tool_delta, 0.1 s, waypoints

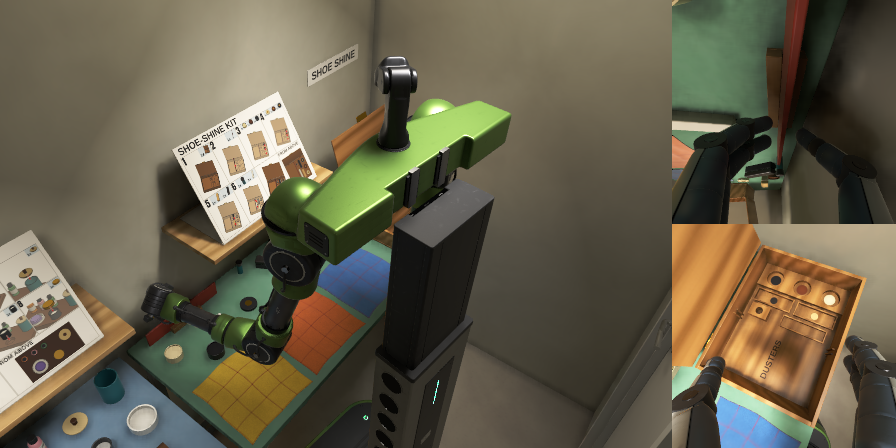R 287 1177 1545, 8 87 49, 99 0 -16, 126, tips 0 -75 146, 12 74 147, -12 74 147. L -489 1326 1129, 24 86 45, -79 -9 61, 25, tips 0 22 145, 12 -21 147, -12 -21 147. Base. Camera 2240, 0 66 75, 100 0 0

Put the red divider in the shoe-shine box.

R500501500501501500500t500500500i500500500m500500500 L501500502500500500501t500501500i500500500m500500500
